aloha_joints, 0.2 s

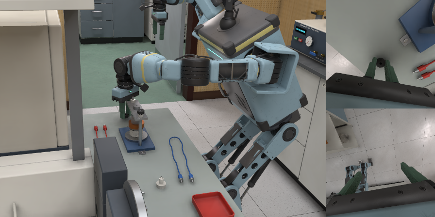R joints 60 115 -6 127 123 -96 31, 305 -421 215, 0 0 -100, 0 -100 0, 110. L joints 128 17 -104 76 -81 81 3, 586 80 21, 0 0 -100, 81 58 0, 23. Torso joints 360. Base. Camera 901 1500 716, -29 -86 -42, -95 30 4
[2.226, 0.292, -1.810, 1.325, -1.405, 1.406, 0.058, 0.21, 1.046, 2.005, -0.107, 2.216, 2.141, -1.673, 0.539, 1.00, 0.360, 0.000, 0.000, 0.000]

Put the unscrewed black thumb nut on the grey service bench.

[2.214, 0.291, -1.814, 1.324, -1.415, 1.394, 0.051, 0.13, 1.044, 2.005, -0.107, 2.215, 2.140, -1.672, 0.539, 1.00, 0.360, 0.000, 0.000, 0.000]
